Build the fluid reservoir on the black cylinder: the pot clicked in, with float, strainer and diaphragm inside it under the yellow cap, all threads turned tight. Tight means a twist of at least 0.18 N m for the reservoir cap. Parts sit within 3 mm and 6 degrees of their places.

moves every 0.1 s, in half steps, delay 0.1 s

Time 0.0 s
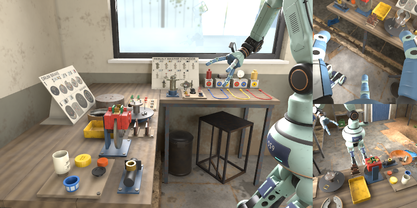C519 R584551521425556465481533593142t500418647i571541647m429541647e633456480

hold
B504500500
B515502500
B530503500
B544505500
B553505500
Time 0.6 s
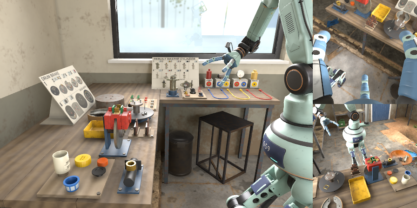C519 R573551519425556465481533593142t500418647i571541647m429541647e621456478

B557506500
B558506500
B557506500
B550505499
B538504499
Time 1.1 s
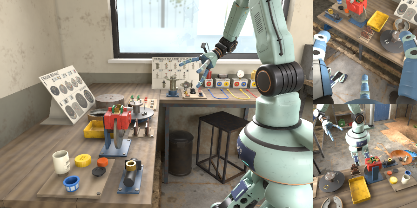C519 R542551514425556465481533593142t500418647i571541647m429541647e591456473

B524503500
B509501500
hold
hold
hold
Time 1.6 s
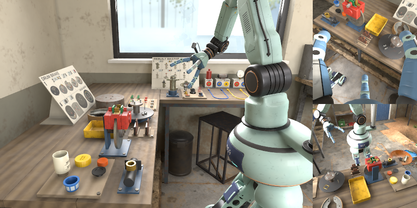C519 R537551513425556465481533593142t500418647i571541647m429541647e585456472

hold
hold
hold
hold
R485490485508494501500t500512500i490494500m510494500
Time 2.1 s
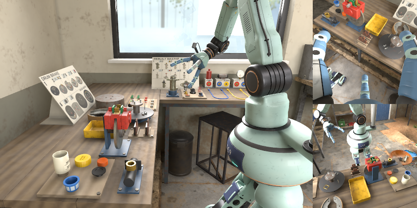C519 R537551513425556465481533593142t500418647i571541647m429541647e585456472

R467478469518488504500
R447466453531480505500t500510499i491495499m509495499
R436460442539474506500t500507499i491495499m509495499
R427460433543470506500t500506500i490495500m510495500
R423462431543468506500t500505500i490494500m511494500
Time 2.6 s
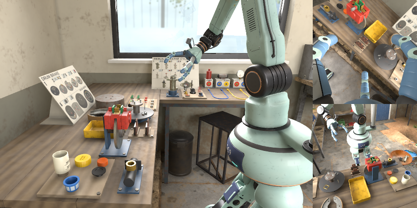C519 R525544502428562467465508593115t500433646i556533646m444533646e584452459

R423468431541466508500t500506500i489494500m511494500
R421472429543464508500t500507500i490494500m510494500
R421478429543464506500t500508500i496497500m504497500
R418484425543464506500t500508500i496497500m504497500
R416490426543462506500t500509500i497498500
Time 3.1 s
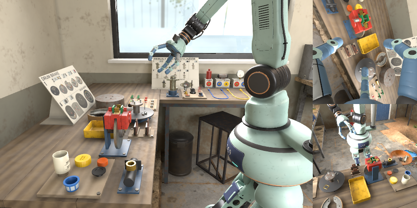C519 R501536481435571472436469570087t500445647i544525647m457525647e589449439

R417496428543460504500t500498500i498499500m502499500
R417502428541460504500t500511499i482490497m518490497
R417510428539458504500t500505500i499500500m501500500
R419516427538458502500t500515498i486492497m514492497
R419522427538458502500t500499500i508504501m492504501
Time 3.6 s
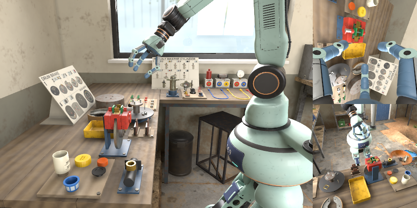C519 R482537463442578477419449530067t500455646i534520646m466520646e587449440

R421528429534458503500i507504501m493504501
R419534429534456501500t500494501
R421540433532458501500
R423544433532458501500
R427548433530458499500
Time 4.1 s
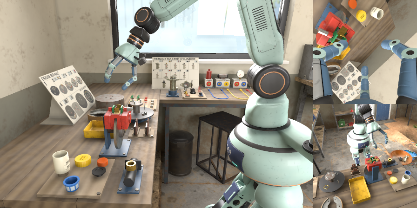C519 R459547442450585483419448474077t500453647i540523647m460523647e566455442

R429552434528460499500
R429556434528460499500
R430558438526460498500
R432560440524460498500
R434564442524460498500
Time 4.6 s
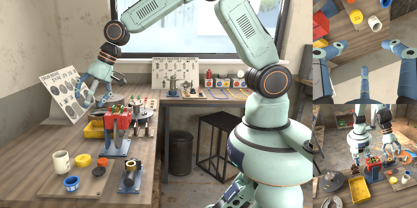C519 R442561427458590488433460438078t500453647i541523647m459523647e548465438

R436568442524462498500
R436570442522462496500
R440568445520464496500
R447564453516468498500
R460548464512476499500
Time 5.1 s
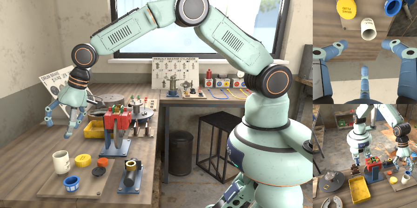C519 R423581411465594493462479410078t500453647i541523647m459523647e525490428

R474532476508484499500
R487516489504492500500
hold
hold
hold
